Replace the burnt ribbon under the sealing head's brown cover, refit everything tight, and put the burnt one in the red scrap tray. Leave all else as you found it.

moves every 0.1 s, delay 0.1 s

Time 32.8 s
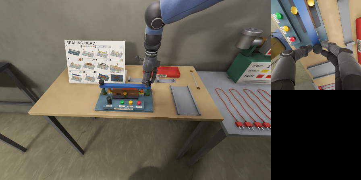C544 R521614383500600500552500585027t500478676i515526678m485528677e608475339 E496543

R499499499500550500500
R499499500500551500500i500498499m500498500e506512505
R498499500500551500500i500497499m500497500
R498498500500551499500m500497500
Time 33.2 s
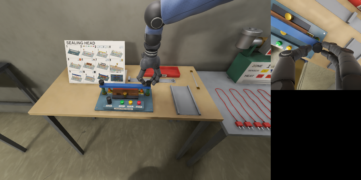C544 R521614383500600500595501530029t500476676i515527678m485528677e611480341 E496543

R499499500500550499500i500497499m500498500e506513506
R499499500500550500500
R499499500500551500500e507512505
R500498500500551500500
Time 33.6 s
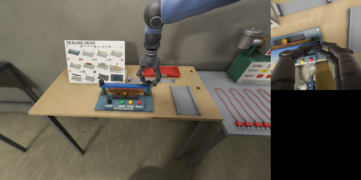C544 R521614384500600500591500458028t500476676i515526677m485525677e613485343 E496543

R500499500500550499500t500501500i500498500
R500499500500550500500i500498500e505512504
R500499500500550500500
R501498499500549500500
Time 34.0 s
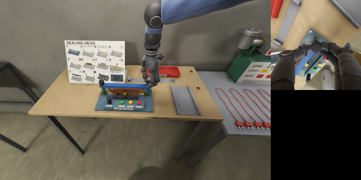C544 R521614384500600500539500408028t500475676i515525677m485525677e615489345 E496543

R501499499500547499500t500503499e502503501
R501499499500547499500i500501500e500498499
R500498498500549500500i500501500
R501499497500550500500e507511503
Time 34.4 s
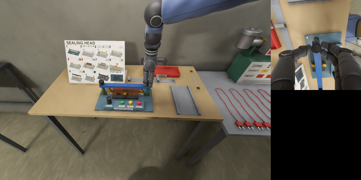C544 R522614385500600500471500404028t500475676i515525677m485525677e616491345 E496543

R501499497500550500500t500504499
R500499497500550500500e505511503
R500499497499550500500
R499499497499550500500t500504498e504510503
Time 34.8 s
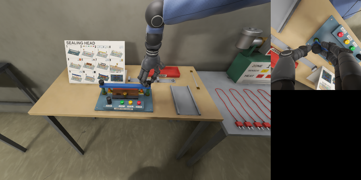C544 R523614384500600500414500448027t500475676i515525677m485525677e619495346 E496543

R499499497500550500500
R498499497500549500500
R498499497500549500500e504510503
R499499497500549500500
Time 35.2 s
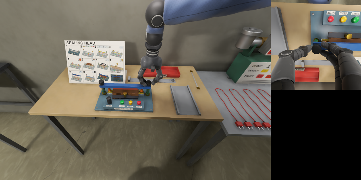C544 R523614384500600500402500518027t500476675i515525677m485526677e621499348 E496543

R498498497500548500500m500498499e502508502
R498499498500548500500t500503500
R498499498500548500500t500502500m500497499e501507502
R498499498499542500500m500497499e497491497
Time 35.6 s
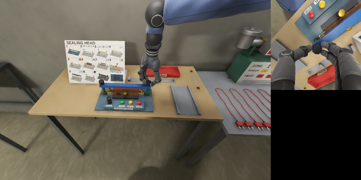C544 R522614383500600500436500577026t500478675i515525677m485527677e621501348 E496543

R498498498500535500500t500501500m500496499e493480494
R499498498500525500500
R499498498500516500500m500495499
R499499499500508500500t500500501i500499500
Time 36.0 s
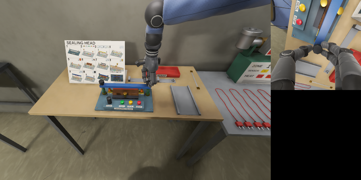C544 R522614383500600500477500597026t500478675i515526677m485528677e620497347 E496543

Rm500494499
Rt500499500m500494499
Rm500494499
Rt500501500i500501501m500497500
R500499498500499500500t500506499i500497500m500496499
R500499498500498500500t500510497i500494499m500492498
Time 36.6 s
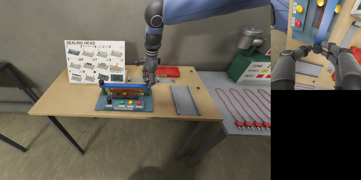C544 R522614383500600500481500598027t500477676i515526678m485527678e620497347 E496543

R499499498500496500500t500511496i500491497m500490497e500499499
R499499499500493500500
R500499499500485500500t500510496m500489497
R500499499500475500500i500492498
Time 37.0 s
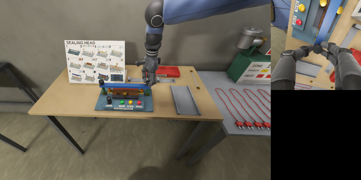C544 R522614383500600500473500596023t500480676i515524677m485526678e619496347 E496543

R500499499500464500500e498496499
R500499500500456500500
R499499500500451500500e497492497
R499499500500450500500
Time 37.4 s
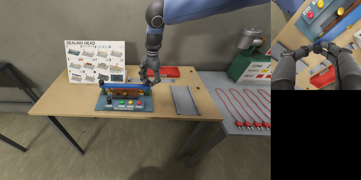C544 R523614383500600500427500569023t500480676i515524677m485526678e619494346 E496543

R499499500500450500500e496492498
R498499500500450500500
R497499500500450500500e495492498
R497499499500450500500
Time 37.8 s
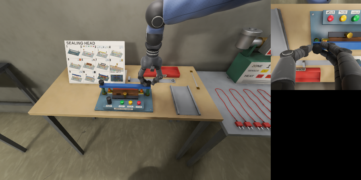C544 R523614384500600500400500503023t500478676i515522677m485525677e617491345 E496543

R497499499501450500500t500512496i500495499m500492498e495492497
R497499499500450500500
R496499498500450500500e495492498
R496499498500450500500e495492498
